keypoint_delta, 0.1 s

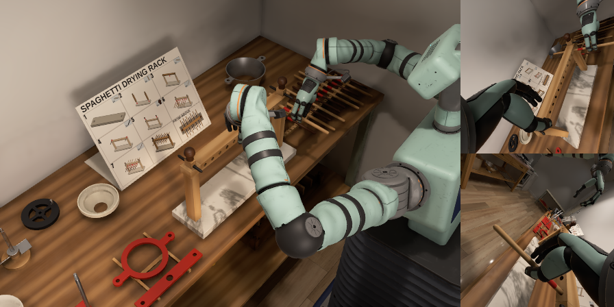R 217 1007 1130, -8 99 -7, -64 -10 -76, 17, tips 13 25 105, 18 55 106, 4 54 105. L 20 864 907, 0 100 0, 35 0 -94, 35, tips 12 -16 105, 18 -63 105, 4 -63 105. Base. Camera 1250, 0 72 70, 100 -1 0

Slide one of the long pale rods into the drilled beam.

R500500500497499496503500504t500504500i501497500m500497500 L500500500499500504502500496t500501500i500499500m499500501
